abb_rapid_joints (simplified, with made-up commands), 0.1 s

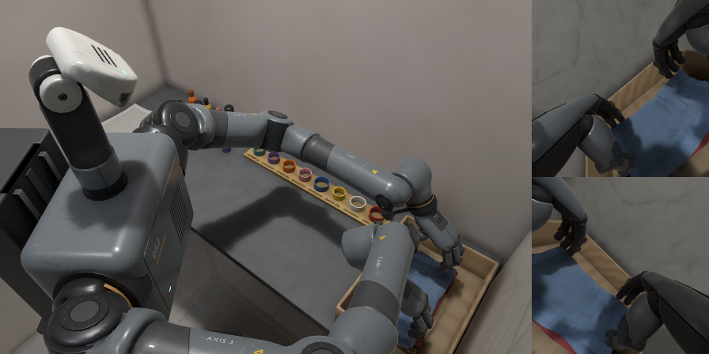R joints 89 32 -93 84 -121 78 -74, 576 -4 98, -1 -1 -100, 88 -47 -1, 56, tips 17 11 123, 27 83 124, 6 83 124, -16 83 121. L joints 44 44 -45 90 59 -57 5, 666 136 99, 0 1 -100, -78 63 1, 55, tips 17 -11 124, 27 -83 125, 6 -83 124, -16 -83 121. Torso joints 668. Base. Camera 344 -404 933, -7 69 -72, 100 6 -4
T_ROB_R: MoveAbsJ [89.1,32.3,-93.1,84.1,-121.4,78.2,-74.2], v10, fine, tool0;
T_ROB_R: g_MoveTo 55.6;
T_ROB_R: Set_thumb [16.6,10.9,123.3];
T_ROB_R: Set_index [26.8,82.8,124.5];
T_ROB_R: Set_middle [5.6,83.2,124.2];
T_ROB_R: Set_ring [-15.8,83.1,121.0];
T_ROB_L: MoveAbsJ [44.4,44.2,-44.9,90.0,58.6,-57.5,4.8], v10, fine, tool0;
T_ROB_L: g_MoveTo 55.5;
T_ROB_L: Set_thumb [16.9,-10.8,123.8];
T_ROB_L: Set_index [26.8,-82.6,124.7];
T_ROB_L: Set_middle [5.6,-82.9,124.4];
T_ROB_L: Set_ring [-15.8,-83.2,120.9];
Set_torso [667.5];
Set_base [0.0,0.0,0.0];

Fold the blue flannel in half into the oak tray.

T_ROB_R: MoveAbsJ [88.8,32.0,-93.3,83.7,-121.7,77.9,-74.1], v20, fine, tool0;
T_ROB_R: g_MoveTo 55.9;
T_ROB_R: Set_thumb [16.8,11.1,123.3];
T_ROB_R: Set_index [26.4,82.5,124.5];
T_ROB_R: Set_middle [5.6,83.4,124.3];
T_ROB_R: Set_ring [-15.4,82.8,121.0];
T_ROB_L: MoveAbsJ [44.2,43.9,-45.1,89.4,58.4,-57.0,4.6], v30, fine, tool0;
T_ROB_L: g_MoveTo 56.0;
T_ROB_L: Set_thumb [16.4,-10.4,123.8];
T_ROB_L: Set_index [26.6,-82.6,124.7];
T_ROB_L: Set_ring [-15.5,-83.5,120.9];
